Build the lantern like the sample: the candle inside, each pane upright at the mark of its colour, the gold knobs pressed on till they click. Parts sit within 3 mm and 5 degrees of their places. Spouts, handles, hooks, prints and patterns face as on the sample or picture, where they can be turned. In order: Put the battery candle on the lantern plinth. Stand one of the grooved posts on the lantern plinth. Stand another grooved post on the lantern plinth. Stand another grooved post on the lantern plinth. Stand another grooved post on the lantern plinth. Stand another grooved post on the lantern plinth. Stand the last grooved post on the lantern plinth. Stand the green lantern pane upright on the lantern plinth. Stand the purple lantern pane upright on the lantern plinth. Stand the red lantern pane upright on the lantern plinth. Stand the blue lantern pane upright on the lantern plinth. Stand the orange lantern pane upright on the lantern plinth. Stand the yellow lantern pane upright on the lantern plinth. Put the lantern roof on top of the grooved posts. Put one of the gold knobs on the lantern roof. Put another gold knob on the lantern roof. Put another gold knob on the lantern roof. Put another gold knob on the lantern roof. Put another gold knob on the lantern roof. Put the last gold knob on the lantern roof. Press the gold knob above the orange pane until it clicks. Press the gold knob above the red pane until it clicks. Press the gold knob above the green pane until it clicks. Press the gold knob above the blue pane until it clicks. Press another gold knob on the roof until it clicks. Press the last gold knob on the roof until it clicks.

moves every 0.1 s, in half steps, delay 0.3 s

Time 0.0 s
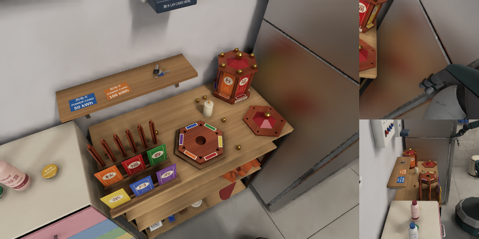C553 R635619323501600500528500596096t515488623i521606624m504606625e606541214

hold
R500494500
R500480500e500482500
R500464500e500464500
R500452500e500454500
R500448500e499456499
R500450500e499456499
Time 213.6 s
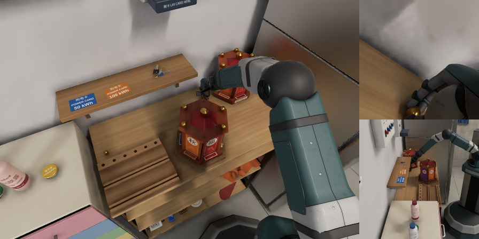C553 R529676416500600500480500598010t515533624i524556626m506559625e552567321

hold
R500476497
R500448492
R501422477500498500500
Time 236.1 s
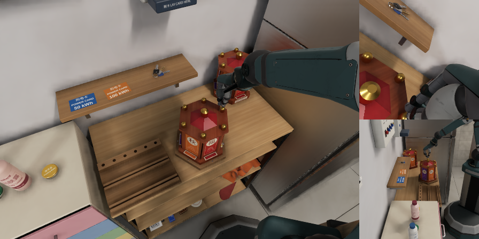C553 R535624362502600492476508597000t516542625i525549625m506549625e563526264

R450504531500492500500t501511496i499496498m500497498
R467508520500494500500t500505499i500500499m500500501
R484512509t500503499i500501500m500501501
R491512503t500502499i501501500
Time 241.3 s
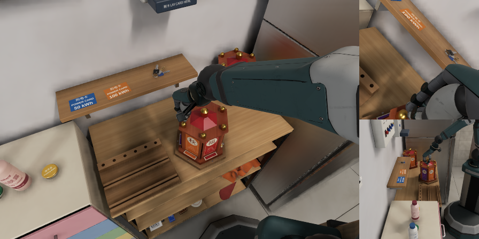C553 R503625345505600493447508585000t515544624i524550625m506549625e559526262

R500516500
R500518500t500508497i498495498m500497498
R500522500500500500500t502519492i496488495m499491496
R500528500t501515495i497489496m500493497
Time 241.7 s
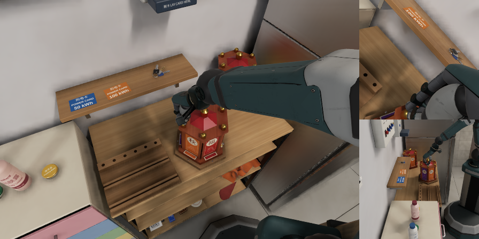C553 R503627345505600493447509584000t515543624i524551626m506550625e558526262

R501528499t501509497i498491497m501496499
Rt501506499i498493498m502499500
hold
hold
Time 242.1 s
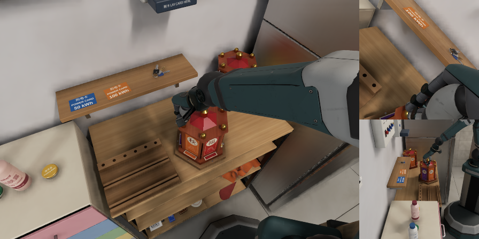C553 R502628345504600494447507585000t515543624i525550626m505547624e558526263

R503512497
R501498499
R501486501
R503478500t499500499i500502500m500503500
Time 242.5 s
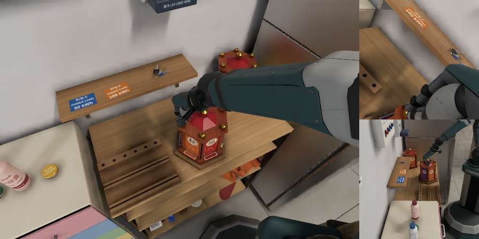C553 R502628345504600494447507585000t516543625i525549625m506547624e558526263

R501482499t500501499
R500492500t500502499m500501500
Rt500508498i499499499m500498499
Rt501509497i499498499
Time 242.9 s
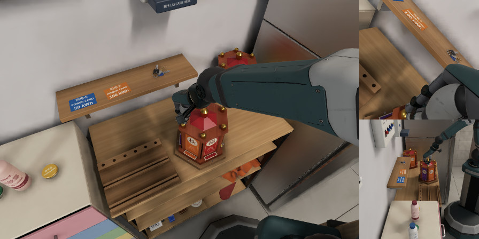C553 R503625345505600493447508584000t515541625i524548625m506549625e559526261

hold
hold
Rt501505499i500500499m500499500
Rt500502499i501502500m499500500
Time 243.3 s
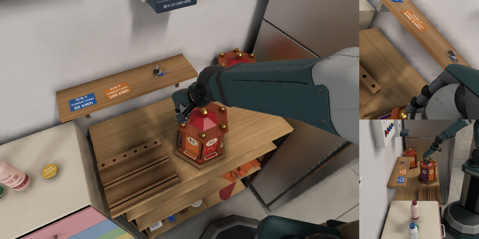C553 R503624345505600493447509584000t515542624i523548625m507549625e559526261

R501492499t500499500i501505501m500504501
R504480499500502500500t500487501i504516503m500516502
R513464496t500475500i502527502m500523501
R526448492499504499500t500474499i500525500m500525499
R539434488499506499500t500483499i499519498m500517499
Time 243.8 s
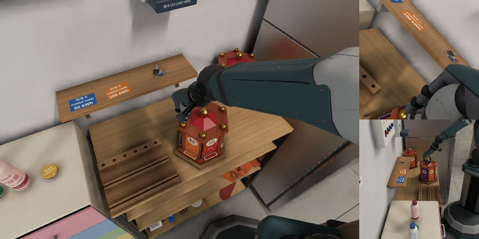C553 R503623345505600493447509585000t515540625i524549625m506552625e559526261

R549426484497510500500t500493500i498510498m500508500
R557428482496512498500i499505499
R563436482496512498500
R561458483497512497500
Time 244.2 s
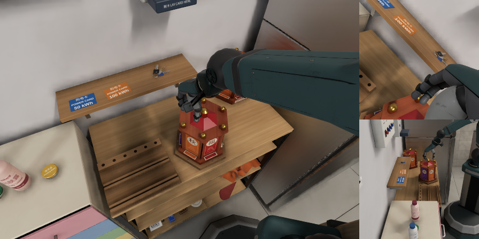C553 R509612343505600492450509586049t515514624i525578626m506579625e564525254

R557480485499510499500
R546502487499508499500
R534518492499508499500
R521520496
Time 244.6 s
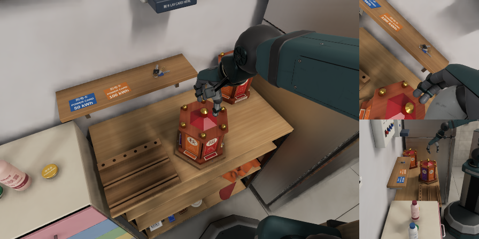C553 R521601339504599490458511590052t515513625i524580626m506580626e570525242

hold
hold
hold
hold
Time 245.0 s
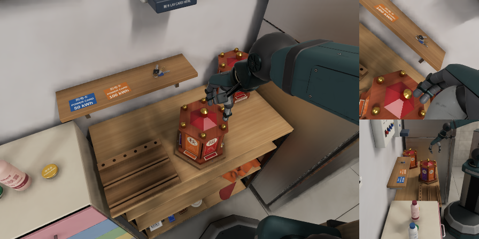C553 R527603337504599489462512592052t515513625i524580626m506580626e571525238

hold
hold
hold
hold
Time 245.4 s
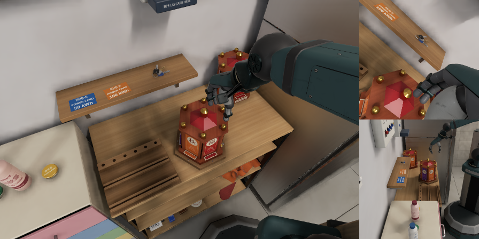C553 R527603337504599489462512592052t515513625i524580626m506580626e571525238

hold
hold
hold
hold
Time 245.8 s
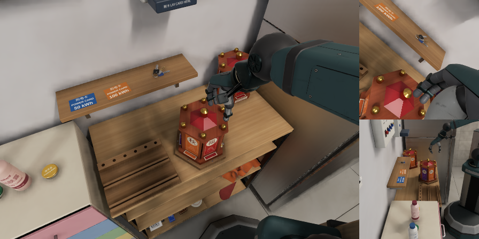C553 R527603337505599489462512592052t515513625i524580626m506580626e571525238

done
